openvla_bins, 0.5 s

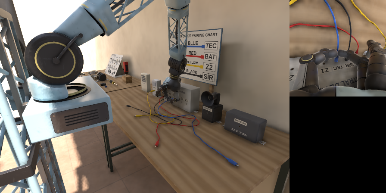R 164 23 1098, -9 79 61, -56 -54 63, 0, tips 0 -12 159, 30 95 176, 0 8 161, -30 95 176. Camera 451, -5 -94 -34

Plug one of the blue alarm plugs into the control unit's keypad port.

134 126 131 128 128 126 0 128 130 126 128 128 128 128 124 124 128 128 128
